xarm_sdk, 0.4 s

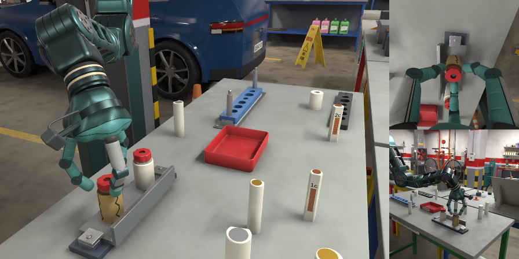R 457 -286 947, -1 0 -100, -100 1 1, 41, tips 0 -28 153, 25 14 153, -25 15 153. Base. Camera 894 -466 1246, -69 59 -42, 66 75 -2
arm.set_servo_cartesian([456.5, -286.2, 947.2, 179.5, 0.0, -90.8])
arm.set_gripper_position(236)
arm.move_thumb(0.0, -28.2, 152.7)
arm.move_index(25.0, 14.4, 152.6)
arm.move_middle(-25.3, 14.6, 152.8)
base.move(0.0, 0.0, 0.0)

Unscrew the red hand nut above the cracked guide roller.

arm.set_servo_cartesian([457.8, -285.7, 947.1, 180.0, -0.2, -116.5])
arm.set_gripper_position(88)
arm.move_thumb(0.0, -17.0, 149.3)
arm.move_index(13.3, 7.4, 148.1)
arm.move_middle(-12.6, 7.5, 148.3)
